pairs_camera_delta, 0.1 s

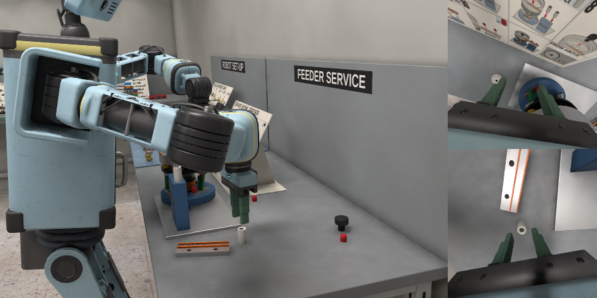R 41 166 1047, 6 97 24, -40 -20 90, 37. L -72 -4 1448, 6 97 24, 40 20 -90, 66. Base. Camera 494, -6 -97 -24

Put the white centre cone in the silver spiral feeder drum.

R: position x=+0 y=+0 z=+0 | L: position x=-41 y=+16 z=+29 rotation rx=+0.1 ry=-0.1 rz=+0.3
